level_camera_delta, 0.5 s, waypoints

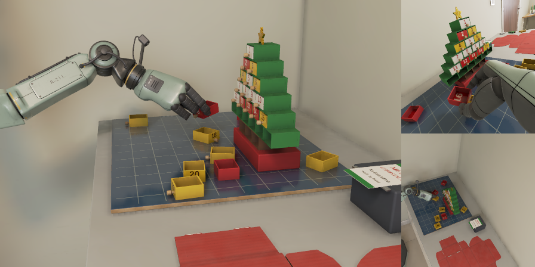R -10 270 1033, 61 64 48, 61 0 -79, 23, tips 19 27 148, 20 85 150, 8 54 76, -14 52 67. Base. Camera 363, 0 31 95, 100 1 0

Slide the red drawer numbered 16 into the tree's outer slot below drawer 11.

R526496483502542495485t501510498i502490498m500499501r500500500
